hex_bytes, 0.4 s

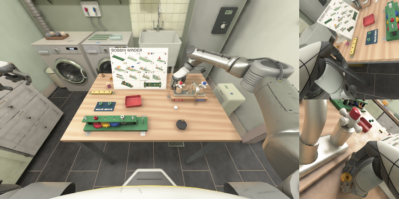R 203 494 561, 0 100 0, -93 0 -37, 21, tips 15 30 134, 26 67 135, 7 67 135, -11 44 71. L -603 308 353, 0 100 0, -82 0 -58, 28, tips 15 -20 122, 17 -81 123, 7 -47 80, -11 -44 71. Base. Head 0 48. Camera 511, 0 75 67, 100 0 0

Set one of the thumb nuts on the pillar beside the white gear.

8018116A0800800800F438098237FC8008008007FA7F07F98008017D07FD7FE802800800800BAC800800800800800800800800800800800800800800800800800
